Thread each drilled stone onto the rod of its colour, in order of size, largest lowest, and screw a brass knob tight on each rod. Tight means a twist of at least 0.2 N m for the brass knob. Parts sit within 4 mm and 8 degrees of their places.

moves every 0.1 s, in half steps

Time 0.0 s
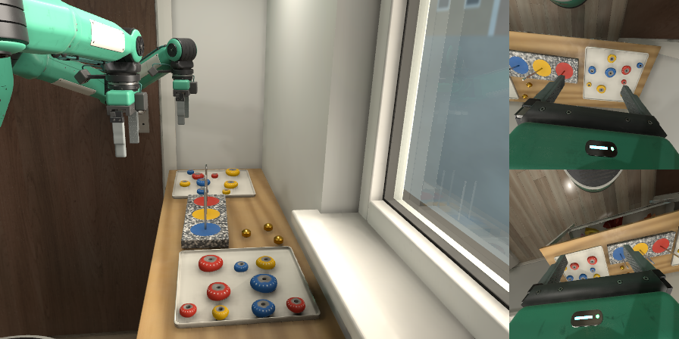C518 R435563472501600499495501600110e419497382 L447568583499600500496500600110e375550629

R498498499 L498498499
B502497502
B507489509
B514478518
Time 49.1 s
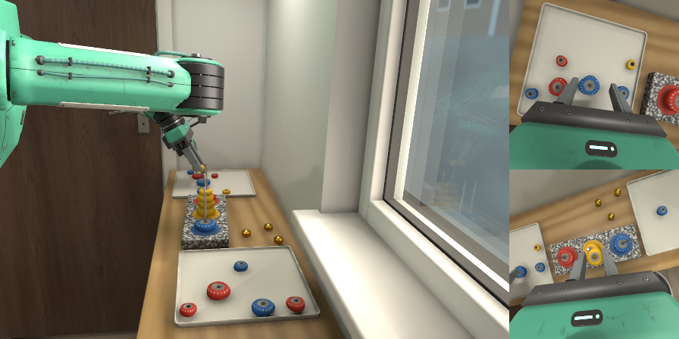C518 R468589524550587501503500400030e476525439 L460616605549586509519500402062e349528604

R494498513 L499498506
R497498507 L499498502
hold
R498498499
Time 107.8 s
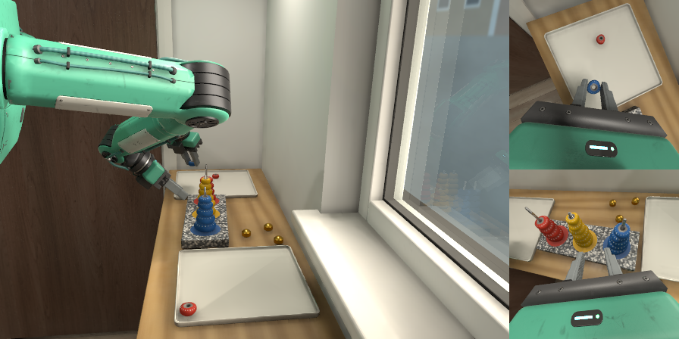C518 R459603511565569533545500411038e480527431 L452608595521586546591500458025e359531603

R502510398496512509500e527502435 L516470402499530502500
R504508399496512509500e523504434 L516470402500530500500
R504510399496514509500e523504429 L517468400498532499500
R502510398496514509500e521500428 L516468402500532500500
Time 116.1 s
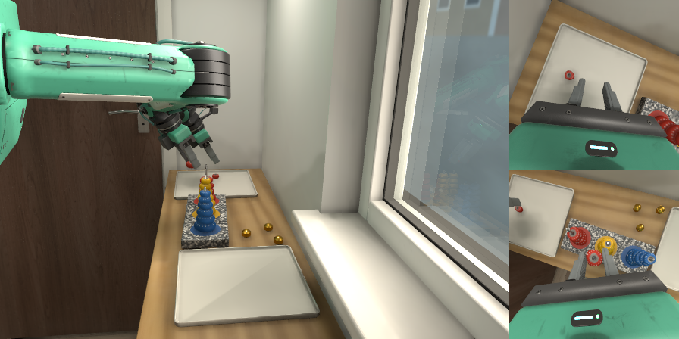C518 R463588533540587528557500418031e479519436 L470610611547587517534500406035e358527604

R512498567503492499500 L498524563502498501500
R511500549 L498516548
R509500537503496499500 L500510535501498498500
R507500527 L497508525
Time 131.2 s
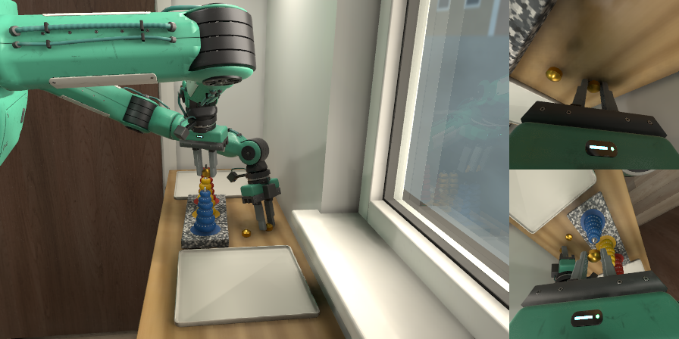C518 R475587503505598519403500525025e489506406 L515631519520596480569500572025e418559559

hold
hold
L498498499500500500490
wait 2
L496480498
L494460504502498501500e501478513
L485440519501486498500
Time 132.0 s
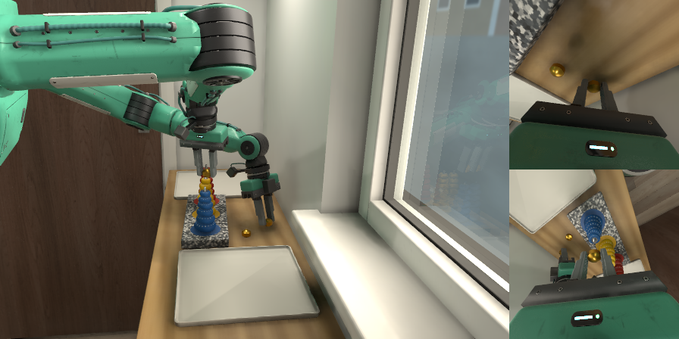C518 R475587503505598519403500525025e489506406 L514626520520596481568500573025e418557561

L472434538500470500500
L461438553500454500500
L457448562500446500500
L458456564500442500500
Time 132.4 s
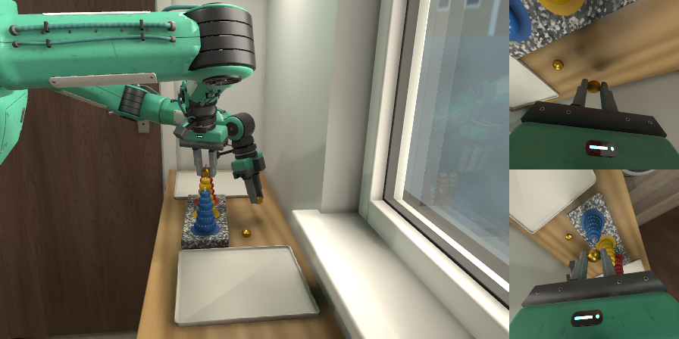C518 R475587504505598519403500525025e489506406 L507615530525596488544499590025e409553573

L461460561499440502500
L462462555499440502500e466484535
L461464553500440500500
L462462551500440500500
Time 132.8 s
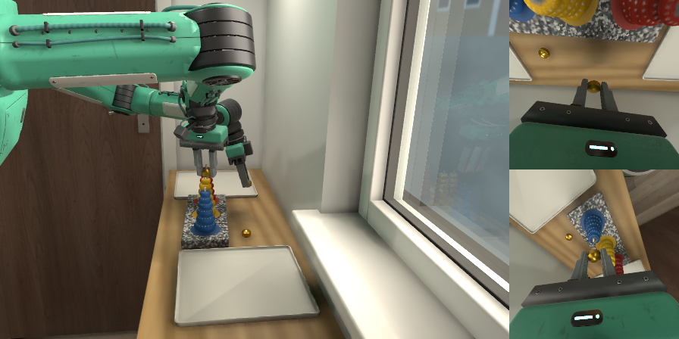C518 R475587504505598519403500525025e489506406 L499607542528596500502500600025e400550582

L458462549500440500500
L453460545500440500500
L447460540500440500500
L439460527499442502500e470488522
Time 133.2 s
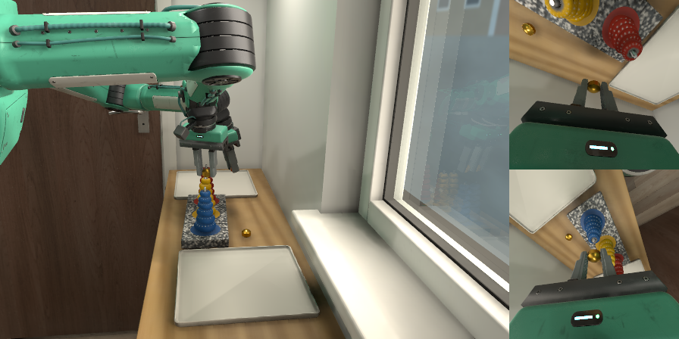C518 R475587504505598519403500525025e489506406 L487598553525596513454500589025e392549587

L435458517499446502500e474488519
L437462502500454500500e478492514
L443470494500462500500
L454476495500472500500
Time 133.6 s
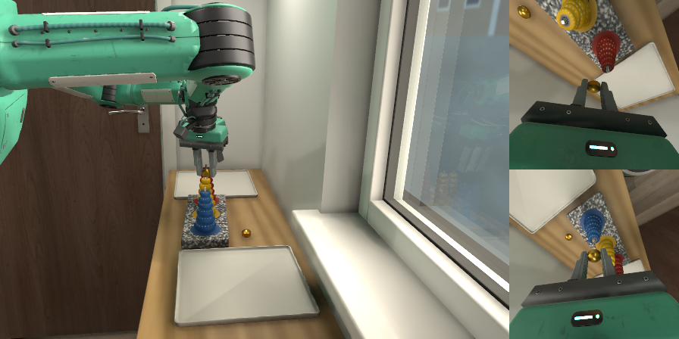C518 R475587504505598519403500525025e489506406 L475591554520596520428500570025e386547591

L466480498499482502500
L474484499499490502500
L481488503
L488490501
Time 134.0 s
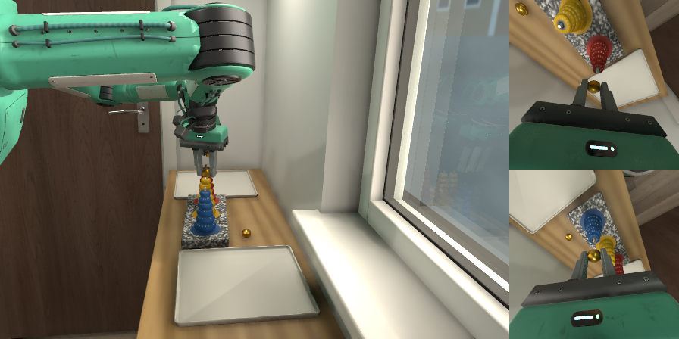C518 R475587504505598519403500525025e489506406 L470589554518596521424500565025e383546592

L493494501
L496496498
hold
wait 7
R496502494 L494500495
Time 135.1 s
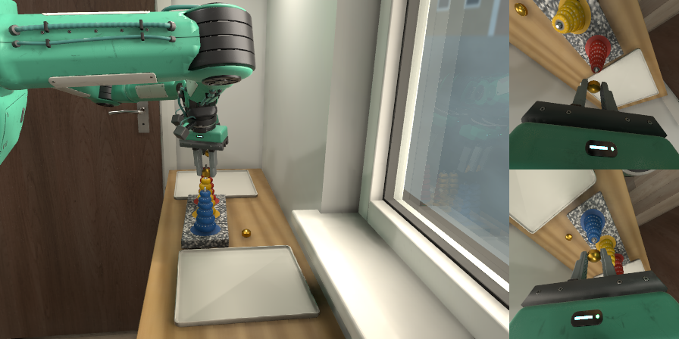C518 R475587504505598519403500525025e489506406 L470588554518596521424500565025e383546593

R493506490 L488502488
R491512487 L485508484
R491518487 L485514484
R492520490 L489516491
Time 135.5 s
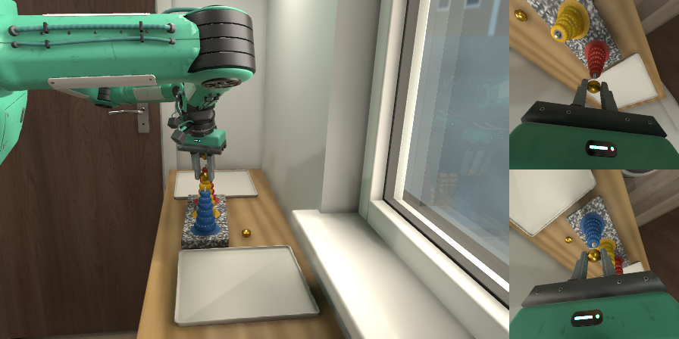C518 R474590502505598519403500525025e490507405 L467590552518596521424500565025e382547593

R496518494 L494512495
R498512499 L499510497
R501510503 L502508501
R503508503 L505506504
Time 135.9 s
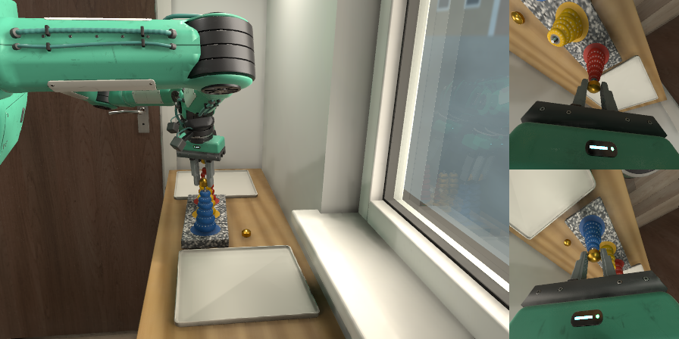C518 R474593502505598519403500525025e490509406 L467593552518596521424500565025e381548592

R503508503 L504506506
R500510500 L500510500
R497510497 L497512497
R497508497
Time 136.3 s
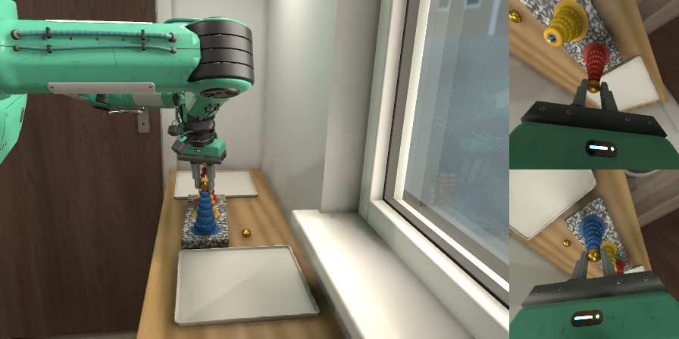C518 R474595502505598519403500525025e489511406 L467596553518596521424500565025e381549592

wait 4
R499498497
hold
hold
hold
R498498499500500500510 L498500499500500500510
hold
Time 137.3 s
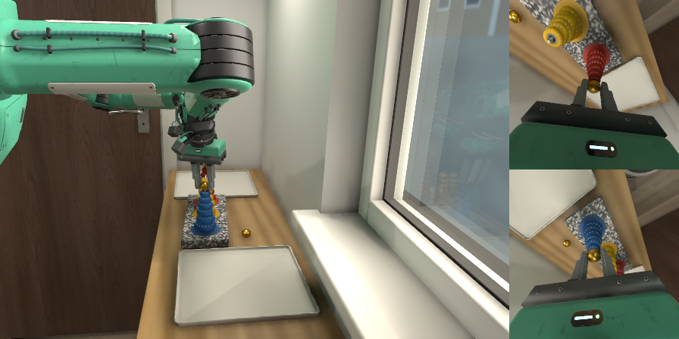C518 R474595502505598519403500525025e489511406 L467596553518596521424500565031e381549592

hold
R499498497
R499500497497500501500 L499498497499500502500
R499502497492500503500 L500500500492500507500
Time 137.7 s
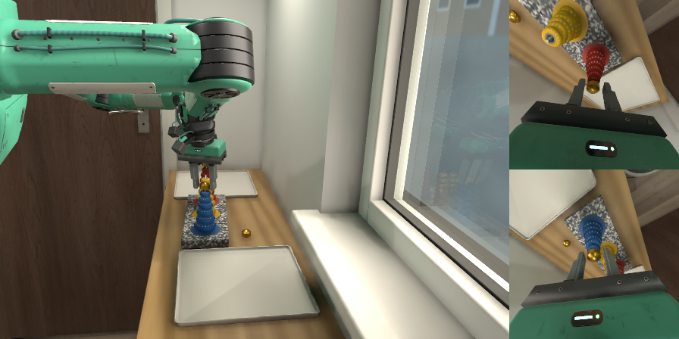C518 R474595503505598518403500525035e489511407 L467596553517596520424500565035e381549592

R496504498487500505500 L502502501485500513500
R496502498482500505500 L500502500478500519500
R497500497480500504500 L499500497478500521500
R500500496483500503500 L497498497481500518500
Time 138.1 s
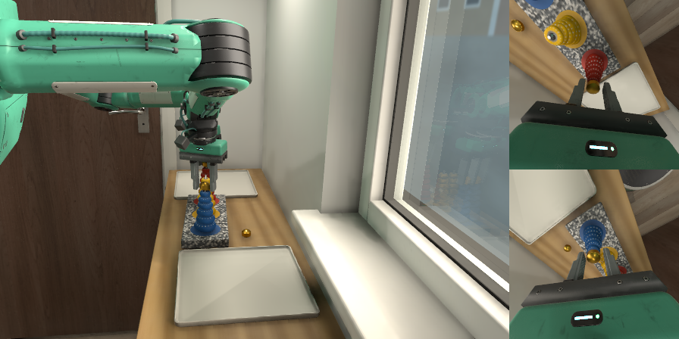C518 R474596503502600508403500525035e488511413 L468597553507599508424500565035e382549591

R497500497488500503500 L497498497486500511500
R497498497 L499498497
hold
hold
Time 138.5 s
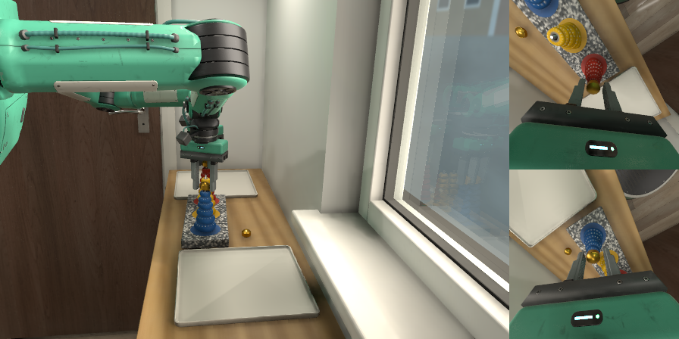C518 R474596502500600500403500525035e487511415 L468597553500600500424500565035e383550591

hold
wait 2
R501500498 L499498497
R502500496 L500498496
hold
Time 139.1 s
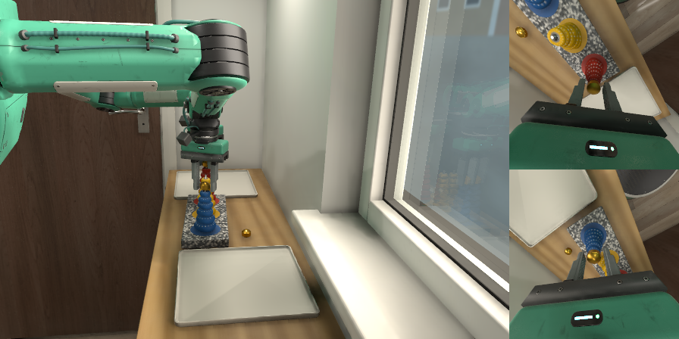C518 R474596502500600501403500525035e487511415 L468597553500600500424500565035e383550591

hold
hold
R498500499500548500482 L498498499500550500482
R498500499497598501500 L498500499500598500500
R499500497497620501500e498494504 L499498497502620501500
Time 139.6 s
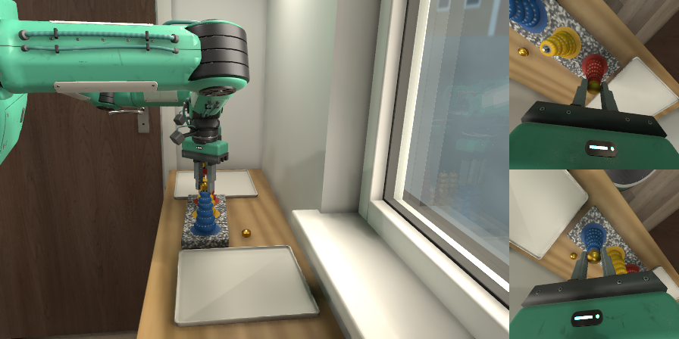C518 R474597502500600500417500556025e487511416 L468597553500600500451500587025e383548591

R499498497500622500500 L499498497502622501500e508478506
R499498497500622500500 L499498497500622500500
R499498497500622500500 L499498497501622498500
R498498499500622500490 L500498496501622498500
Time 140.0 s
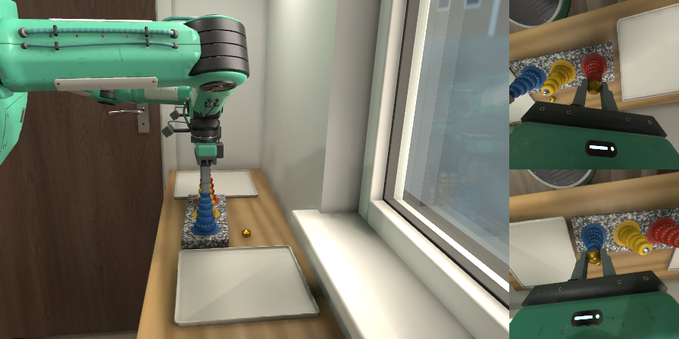C518 R474597502500600500491500600025e487509416 L468597553500600500536500593025e384544593

R498498499500622500500 L500498496501622498500
R498498499499622502500 L500498496503622499500e507480503
R498498499499622502500 L500498496503622499500
R498498499500622500500e498490505 L498498495500622500500
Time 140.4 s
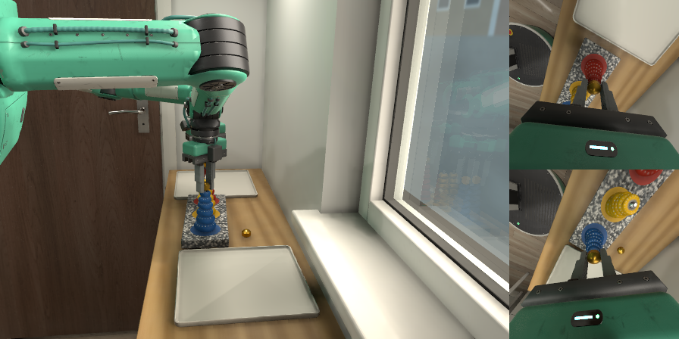C518 R474597502500600500572500569024e487509416 L468597553500600500595500530025e385540594

R498498499500622500500 L498498495500622500500
R498498499500622500500 L498498495500622500500e506486501
R498498499500622500500 L498498495500622500500
R500498500499620502500 L496498494500622500500
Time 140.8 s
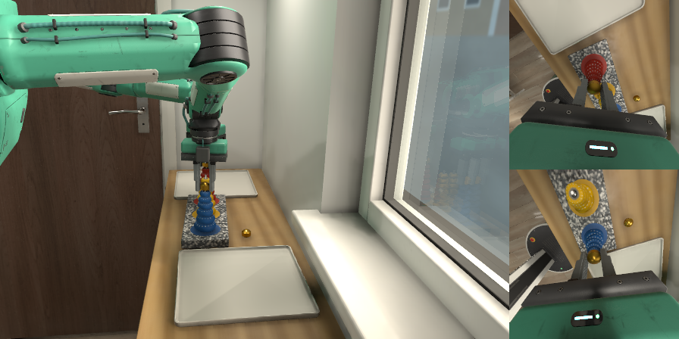C518 R474597502500600500599500488024e487506417 L468597553500600500584500445025e385538594

R500498500499622502500 L496498494500622500500
R500498500500622500500 L495498496500622500500
R501498498500614500500 L495498496500614500500e506486501
R499498497500572500500 L495498496500572500500
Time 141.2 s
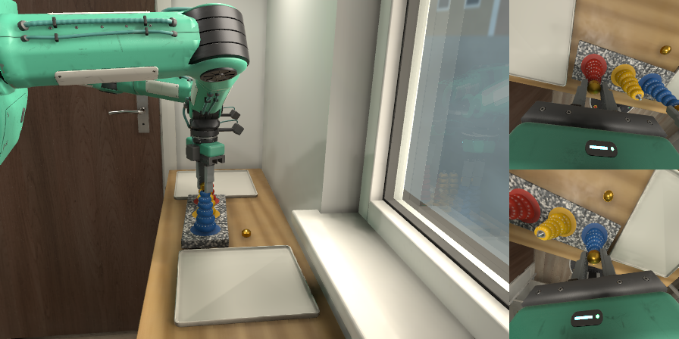C518 R474597502500600500555500416024e486505418 L468597553500600500512500401025e386535595

R499498497500518500511 L495498496500518500510
R499498497500454500500 L495496496500456500500
R499496497501406498500e500504500 L497496497500408500500
R499496497501384498500 L499498497500384500500
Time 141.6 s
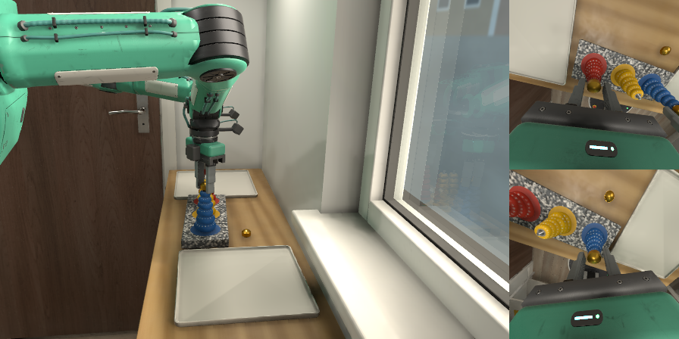C518 R474597502500600500572500431035e486505418 L468597553500600500534500406035e385536595

R498498499500380500500 L501496498500378500500
R498500499500378500500 L498498499500378500500e502510496
R499498497503378499500 L498498499500378500500
R499498497503378499500 L499498497500378500500
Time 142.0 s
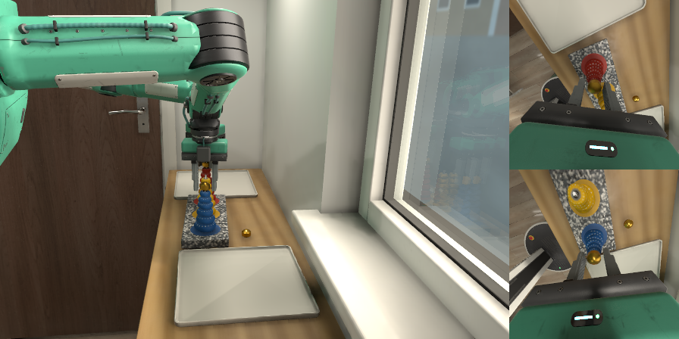C518 R474596502500600500599500512035e487507417 L468597553500600500594500467035e385538594

R497498497500378500500 L500498496500378500500
R499498497500380500500e499506502 L499498497500378500500e502512495
R499498497502380501500 L498498499500378500500
R499498497503378499500 L496498498498378499500
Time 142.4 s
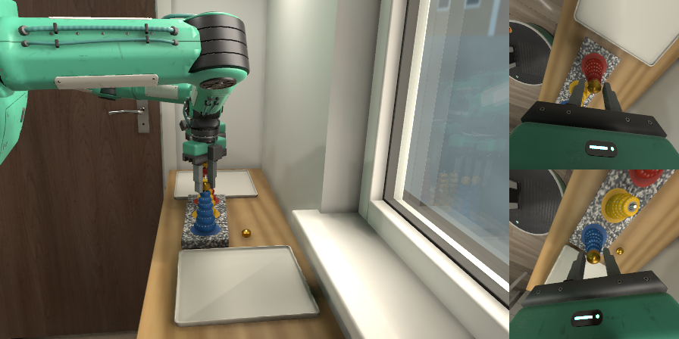C518 R474596503500600500553500585035e487509416 L468597553500600500585500553035e385541594

R500500496501378498500 L497498497498378499500
R499498497501378498500 L499498497499378502500
R499498497500378500500 L499498497499378502500e505512494
R499498497500378500500 L499498497500378500500
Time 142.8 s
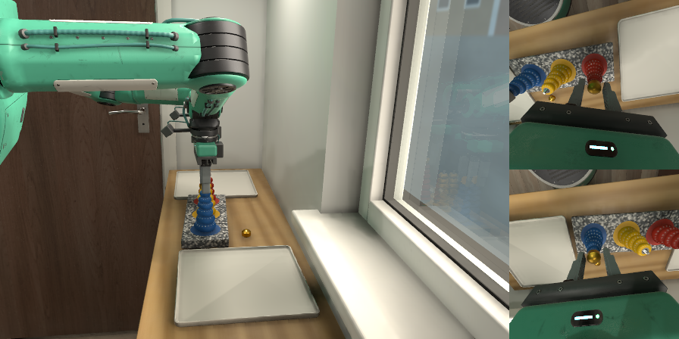C518 R474596502500600500468500595035e487510416 L468597553500600500513500599035e384545592

R499498497503378499500e499502502 L499498497500378500500e502508496
R497498497503378499500 L499498497500380500500e502520490
R499498497501386498500 L499496497500386500500
R498500499500428500500 L497498497500428500500
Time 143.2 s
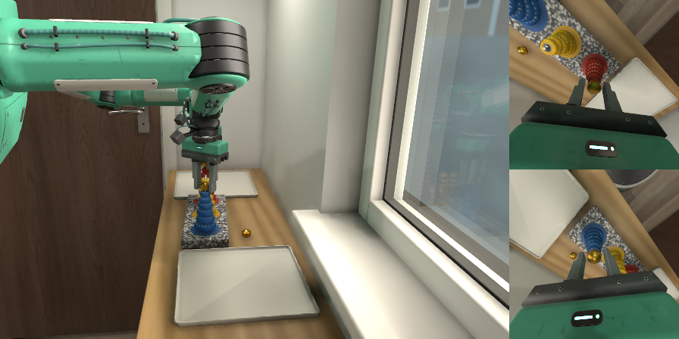C518 R474596502500600500407500536035e487510416 L468597553500600500433500574035e384549591

R498500499500482500482 L499498497500482500482
R499498497500546500500 L499498497500546500500
R499498497500594500500 L499500497500594500500
R499498497499616502500 L499500497500616500500
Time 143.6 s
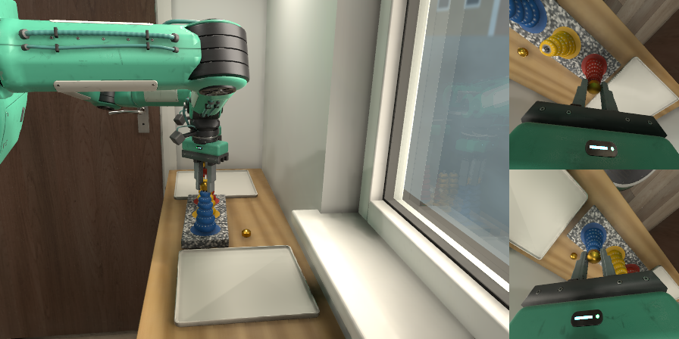C518 R474597502500600500417500556024e487511416 L468597553500600500451500587025e384548591

R497498497499620502500 L499500497500620500500
R497498497499622502500e498494505 L499500497501622498490e506478507
R497498497500622500490 L499500497501622498500
R496498498500622500500 L499498497500622500500
